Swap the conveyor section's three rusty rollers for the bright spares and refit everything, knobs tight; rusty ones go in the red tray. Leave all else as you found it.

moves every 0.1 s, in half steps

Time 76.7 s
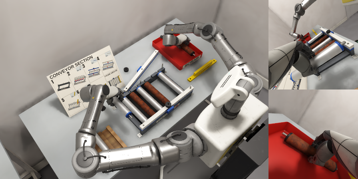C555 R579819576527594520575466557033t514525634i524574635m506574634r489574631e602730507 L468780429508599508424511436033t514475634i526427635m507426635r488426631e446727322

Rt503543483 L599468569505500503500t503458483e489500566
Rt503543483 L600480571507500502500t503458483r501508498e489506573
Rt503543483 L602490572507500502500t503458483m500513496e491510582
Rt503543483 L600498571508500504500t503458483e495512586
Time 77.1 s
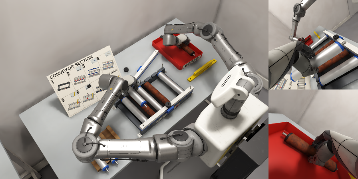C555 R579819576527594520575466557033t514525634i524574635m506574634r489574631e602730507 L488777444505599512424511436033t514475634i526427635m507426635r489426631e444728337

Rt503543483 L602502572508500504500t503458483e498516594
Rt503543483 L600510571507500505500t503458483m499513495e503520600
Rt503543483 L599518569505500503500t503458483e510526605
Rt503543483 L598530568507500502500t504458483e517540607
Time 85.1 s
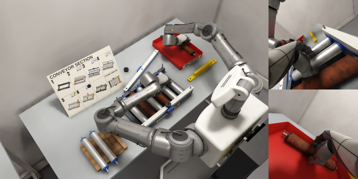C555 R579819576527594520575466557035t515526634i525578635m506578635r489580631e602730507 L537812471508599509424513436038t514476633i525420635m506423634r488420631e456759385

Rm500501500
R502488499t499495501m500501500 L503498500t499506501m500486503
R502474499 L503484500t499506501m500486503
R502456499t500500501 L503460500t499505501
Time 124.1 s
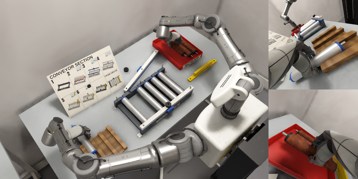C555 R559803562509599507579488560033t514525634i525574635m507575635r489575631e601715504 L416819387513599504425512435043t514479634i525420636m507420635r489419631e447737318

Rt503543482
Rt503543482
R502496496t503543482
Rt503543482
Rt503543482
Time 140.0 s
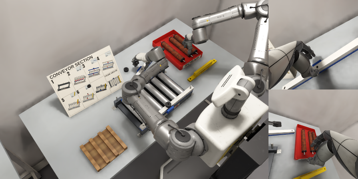C555 R574773520500600500490500600039t514523634i525579636m507578635r489579631e655683493 L501810519494600504584507446050t513482634i524416635m506416635r489416632e487753421

L496530495502498499500
L497540497
L497542497500500500500
L500538497
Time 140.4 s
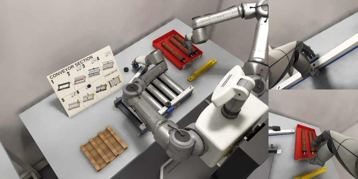C555 R574773520500600500490500600039t514523634i525579636m507578635r489579631e655683493 L500818519494600504584507446050t513482634i524416635m506416635r489416632e489758421

L502530496
L500518497
hold
hold
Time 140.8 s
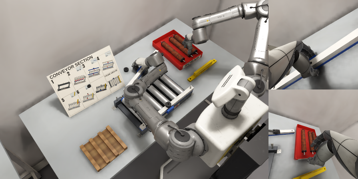C555 R575773519500600501490499600039t514523634i525579636m507578635r489579631e655683493 L501822519494600504584507446050t513482634i524416635m506416635r489416632e490761421

hold
Lt500497500i501503500m500503500r500504500
Lt501496500i501505500m500505500r500505500
Li500505500r500505500
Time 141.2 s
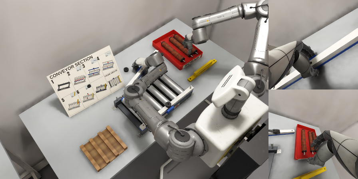C555 R574773519500600500490500600039t514523634i525579636m507578635r489579631e655683493 L501822519495600503584506446047t513482634i525419635m506419635r489419632e490761421

Li500505500m500505500r500505500
Lt501496500i500505500m500504500r500506500
Li500505500m500504500r500505500
Lt501495500i500502500m500505500r500502500
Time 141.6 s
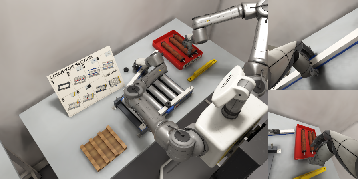C555 R575773519500600500490500600039t514523634i525579636m507578635r489579631e655683493 L501822519495600503584506446042t513482634i525424636m506424635r489425632e490761421

Li500499500r500500499
Lm500501500r500499500
Lt501494500i500499500m500499500
hold
Lt501494500
Lt501494500
Li500503499m500502499r500501500
Lt501485497i499508498m500505498r500503499
L497504497t502475494i499513497m500507498r500504499
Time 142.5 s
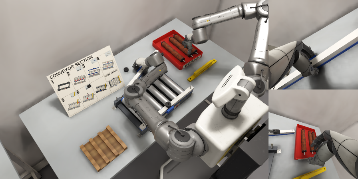C555 R575773519500600501490500600039t514523634i525579636m507578635r489579631e655683493 L501822519495600503584506446037t514478634i525425635m506425635r489425632e490761421

L497496497t502473493i499513497m500507498r500504499
L497482497t502473493i499513497m500508498e499484506
L497468497t502474493
L500458497t502474493r500504499
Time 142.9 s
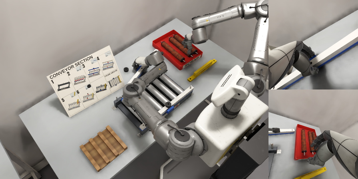C555 R574773520500600500490500600039t514523634i525579636m507578635r489579631e655683493 L500819519494600504584507446034t514476634i525426635m507426635r489426631e489758421

R501496494 L502462496t502474492i498514496
L502476496t502474492
Lt502474492
Lt502474493
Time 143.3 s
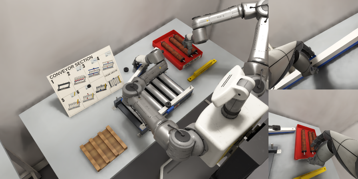C555 R574773520500600500490500600039t514523634i525579636m507578635r489579631e655683493 L501815519494600504584507446034t514476634i525426635m507426635r489426631e488756421

Lt502474493
Lt502474493
Lt502474493
L499484496t502474493
L500468497t502474493
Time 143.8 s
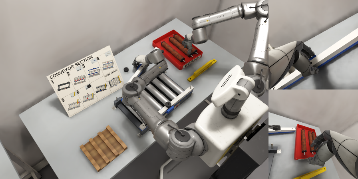C555 R574773520500600500490500600039t514523634i525579636m507578635r489579631e655683493 L501815519494600504584507446034t514476634i525426635m507426635r489426631e488756421

L500438497t502474493
L500404497t502474493
R492498493500496500500 L489392483500504500500t501474493e475440494
R480498491500490503500 L472406456499510498500t501474493e445448467
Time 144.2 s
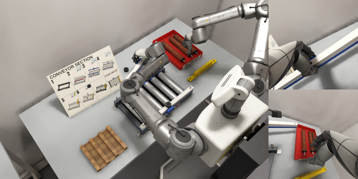C555 R574773520500600500489500599039t514523634i525579636m507578635r489579631e655683493 L500798518494600504583507445034t514476634i525426635m507426635r489426631e484747420

R455496485499480506500 L459436423499518498500t501474493e417470435
R426496478501468507500 L459470394500524497500t501474493e403486411
R405496474499460508500 L479492378499528496500t501474493
R396498473496454511500 L508498378497530497500t501474493
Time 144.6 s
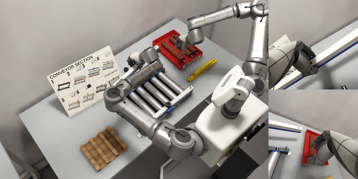C555 R559773516496600499469500595039t514523634i525579636m507578635r489579631e648683495 L493790499496600506574507433034t514476634i525426635m507426635r489426631e465743403

R396498473496452514500 L525498398497524497500t501474493
R403498475496454514500 L527498432497516497500t501474493e472504456
R420498480496464511500 L518498462496508498500t501474493e488494482
R443498487496476508500 L509500482497504500500t501474493
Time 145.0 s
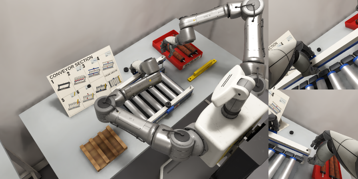C555 R539773511491599494441500580039t514523634i525579636m507578635r489579631e638686498 L498790483498600506564506424034t514476634i525427635m507426635r489426631e457744392

R468498492499486506500 Lt501474493
R488494494501492504500 Lt501474493
R498498494500498503500 Lt501474493
Lt501474493
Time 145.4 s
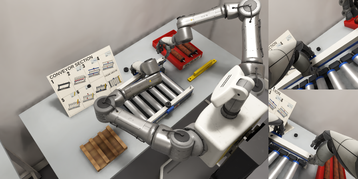C555 R534773510489599492435499576039t514523634i525579636m507578635r489579631e637688499 L498790483498600505564506423034t514476634i525427635m507426635r489426631e457744391

R500498497 Lt501474493
Lt501474493
Lt501474493
L502496496t501474493
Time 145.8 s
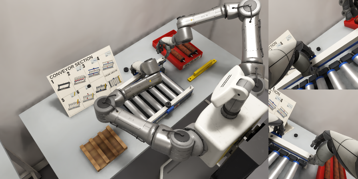C555 R534773510488599492435498576039t514523634i525579636m507578635r489579631e637688499 L498790483498600505564506423034t514476634i525427635m507426635r489426631e457744391

Lt501474493
R499498496 L502496496t501474493
L503496497t500474493
Lt500474493
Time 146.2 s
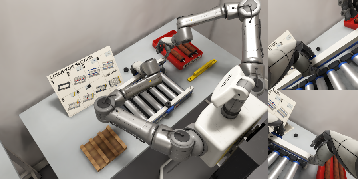C555 R534773510488599492435498576039t514523634i525579636m507578635r489579631e636688499 L498790483498600505564506423034t514476634i525427635m507426635r489426631e457744392

Lt500474493
R502498496 Lt500474493i499513497
R502500496 Lt500474493
R502508496 L502498496498500501500t500474493
R502520496e485506504 L502500496t500474492i499513496
R500530497e482510507 L502498496498500501500t500474492
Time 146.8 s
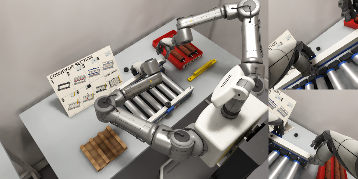C555 R534775510488599492435498576039t514523634i525579636m507578635r489579631e636688499 L498791483497600505564505423034t514476634i525427635m507426635r489426631e458744392

R500536497e481514508 Lt500474493
R503538497 Lt500474493
R502540496500498500500 Lt500474493
R500542497 Lt500474493
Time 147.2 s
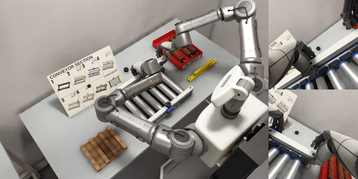C555 R534784510488599492435499576039t514523634i525579636m507578635r489579631e633691501 L498791482497600504564505423034t514476634i525427635m507426635r489426631e458744392

R500540497 Lt500474493
R500534497 Lt500474493
R500526497 Lt500474493
R502514496 Lt500474493
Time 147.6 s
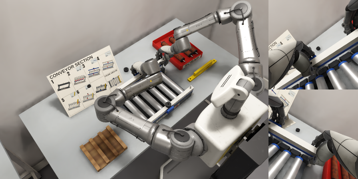C555 R534792510489599492435499576039t514523634i525579636m507578635r489579631e630695503 L498791482497600504564505423034t514476634i525427635m507426635r489426631e458744392

R502504496 Lt500474493
Lt500474493
Lt500474493
Lt500474493
Lt500474493
L500496500t500474493
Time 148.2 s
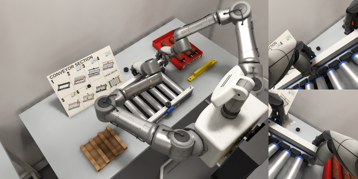C555 R534793510488599492435499576039t514523634i525579636m507578635r489579631e630696503 L498791482497600504564505423034t514476634i525427635m507426635r489426631e458744392

R499498498 Lt500474493
Lt500474493
Lt500474493
Lt500474493
Lt500474493
Rt501504500i500496500m500496500r500497500 Lt500474493
Rt501506500i500494500m500495500r500495500 Lt500474493
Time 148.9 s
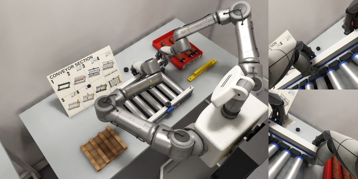C555 R534793510488599492435499576038t514524634i525578636m507577635r489578631e630696503 L498791483497600504564505423034t514476634i525427635m507426635r489426631e458744392

Rm500495500r500495500 Lt500474493
Rt501505500i500494500m500495500r500495500 Lt500474493
Rt501505500i500494500m500495500r500495500 Lt500474493
Ri500494500m500495500r500495500 Lt500474493
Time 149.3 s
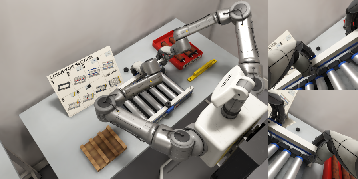C555 R534793510488599492435499576023t515530634i525570636m507570636r489571631e630696503 L498791483497600504564505423034t514476634i525427635m507426635r489426631e458744392

Rt501504500i500494500m500495500r500495500 L500496497t500474493
Rt500500499i499494500m500494500r500495500 Lt500474493
Ri499499500m500497500r500495500 Lt500474493
Rt501510498i499495498m500499499r500494500 Lt500474493
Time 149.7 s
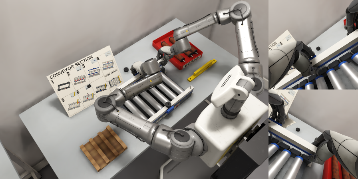C555 R534793510488599492435499576020t515529634i525565636m507565636r489565631e630696503 L498791483497600504564505423034t514476634i525427635m507426635r489426631e458744392

Rt502519495i499493497m500498498 Lt500474493
Rt503524493i499490496m499496498r500497499 Lt500474493
Rt502522493i499490496r500495498 Lt500474493
Rt502522493i499489496 Lt500474493
Rt502522494m500495498 Lt500474493
Rt502522493 Lt499474493
Rt502521493i498490497 Lt499474493
